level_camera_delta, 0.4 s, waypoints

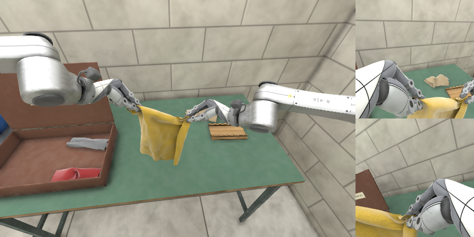R 45 395 416, -85 53 -5, -6 0 100, 0, tips 18 45 135, 26 59 137, 9 55 137, -11 47 60. L -134 319 390, 59 80 5, 8 0 -100, 0, tips 17 -44 134, 28 -52 135, 3 -48 134, -11 -47 60. Base. Camera 1510, 0 69 73, 100 0 0

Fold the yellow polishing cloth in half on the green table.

R467534496499502517500t503525489i496484494m496486492r500500500 L520463503497497529500t502480492i495510496m502507496r500500500 B500500500
